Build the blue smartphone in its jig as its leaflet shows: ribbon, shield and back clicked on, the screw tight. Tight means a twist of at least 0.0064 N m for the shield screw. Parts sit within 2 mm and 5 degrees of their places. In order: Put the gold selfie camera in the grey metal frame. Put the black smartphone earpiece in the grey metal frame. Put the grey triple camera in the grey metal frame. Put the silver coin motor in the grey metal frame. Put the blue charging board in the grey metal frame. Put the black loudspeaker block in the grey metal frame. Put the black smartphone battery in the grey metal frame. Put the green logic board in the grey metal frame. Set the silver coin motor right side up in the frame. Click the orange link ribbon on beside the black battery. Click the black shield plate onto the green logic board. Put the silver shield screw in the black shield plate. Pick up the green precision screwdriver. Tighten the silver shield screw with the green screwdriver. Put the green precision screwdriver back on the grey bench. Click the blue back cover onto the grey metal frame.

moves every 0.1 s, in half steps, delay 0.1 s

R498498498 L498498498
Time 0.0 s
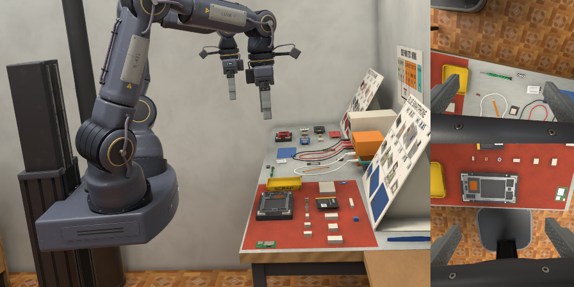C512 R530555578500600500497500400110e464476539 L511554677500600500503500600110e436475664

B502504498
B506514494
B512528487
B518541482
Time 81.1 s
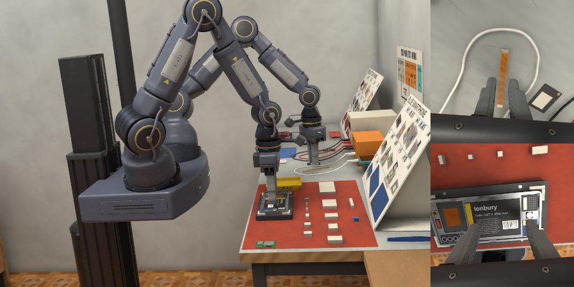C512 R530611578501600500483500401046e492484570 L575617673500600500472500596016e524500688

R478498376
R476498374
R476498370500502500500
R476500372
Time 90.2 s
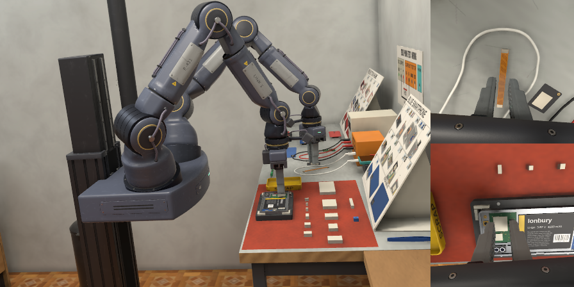C512 R538615599500600500491500400018e499490585 L575617673500600500472500596016e524500688

R494496458500434500500
R492498452500426500500
R492498448500424500500
R492498446500420500500
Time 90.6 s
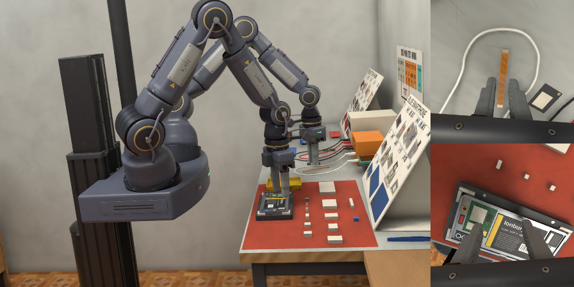C512 R537614588500600500544500410050e499489570 L575617673500600500472500596016e524500688

R492500448500420500500
R492500448500420500500
R492500448500422500500
R492500452500426500500
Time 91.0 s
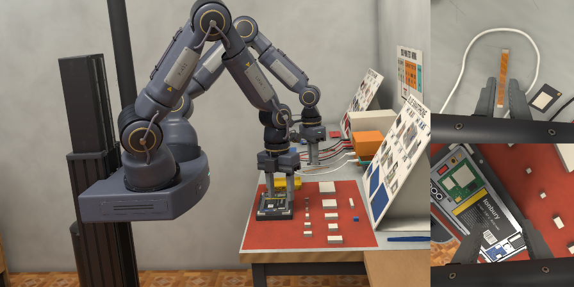C512 R535614578500600501586500448050e498490557 L575617673500600500472500596016e524500688

R492504456498434500500
R494512468498452500500
R496518482500472500500
R498514492500486500500
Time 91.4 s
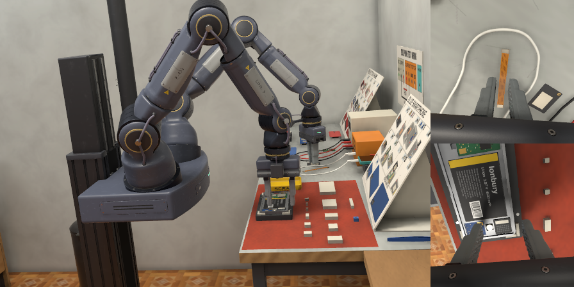C512 R534617571500600500598500482050e498492550 L575617673500600500472500596016e524500688

hold
hold
hold
R498502500
R500504500
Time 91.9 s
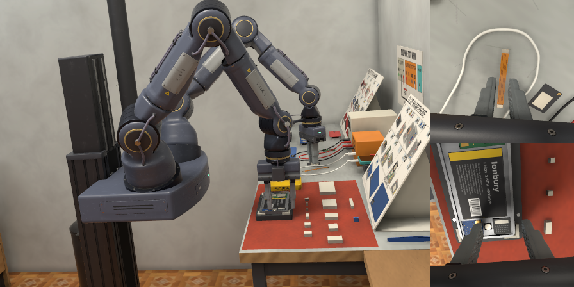C512 R534617571500600500599500484050e499492550 L575617673500600500472500596016e524500688

R500504500
hold
R498502498
R498502500
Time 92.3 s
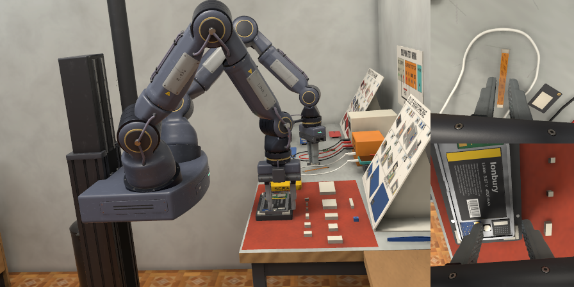C512 R535618571500600500599500484050e499493550 L575617673500600500472500596016e524500688

R498502500
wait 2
R500500500
hold
R502500500
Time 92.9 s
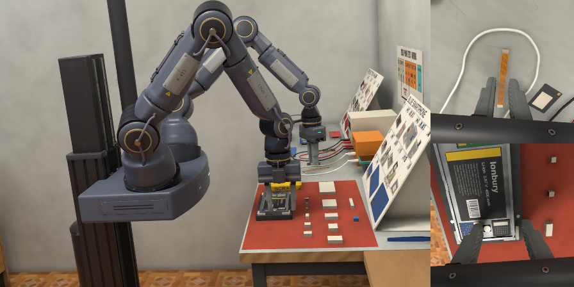C512 R535619571500600500599500484051e500493550 L575617673500600500472500596016e524500688

hold
R502500498
R502500498
hold
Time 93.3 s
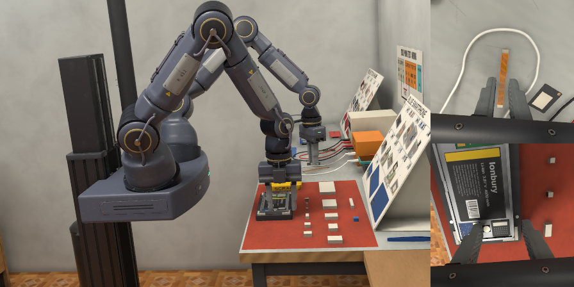C512 R535619571499600500599501484051e500493550 L575617673500600500472500596016e524500688

R504500500
hold
hold
hold
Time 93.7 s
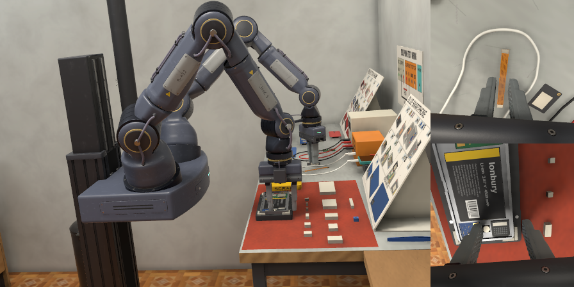C512 R535619571499600500599501484051e500493550 L575617673500600500472500596016e524500687

R504498498
R502496498
hold
R504494498
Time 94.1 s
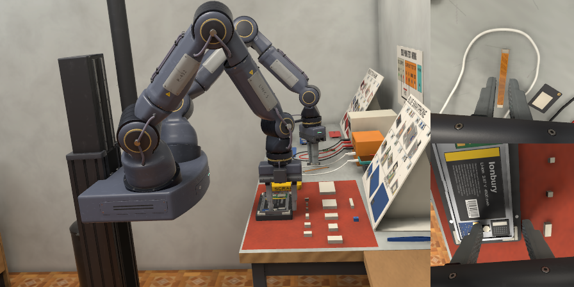C512 R535618571499600500599501484051e500493549 L575617673500600500472500596016e524500688

hold
R504494500
hold
R504496500
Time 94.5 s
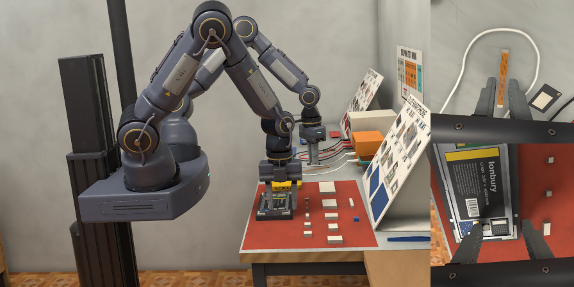C512 R535618571499600500599501484051e499493549 L575617673500600500472500596016e524500688

R504496498
R504496498
R504496500
R504498500
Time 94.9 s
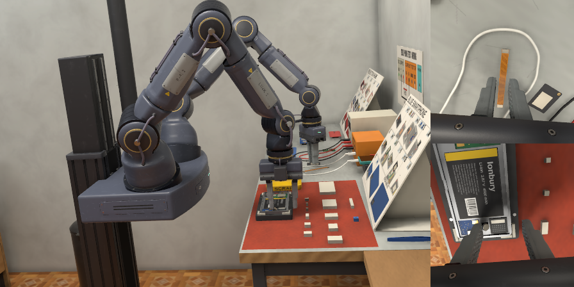C512 R536617570499600500599501484051e499493549 L575617673500600500472500596016e524500688

hold
hold
hold
R502500498
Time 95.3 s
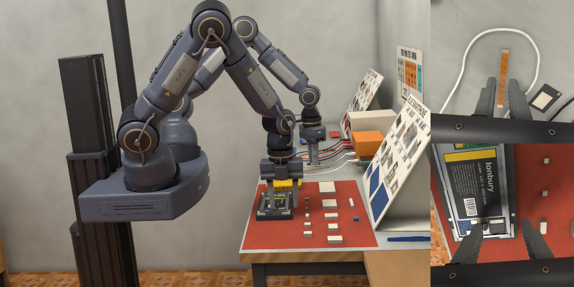C512 R536617570499600500599501484051e499493549 L575617673500600500472500596016e524500688

R502498498
R502498498
R502500498
hold
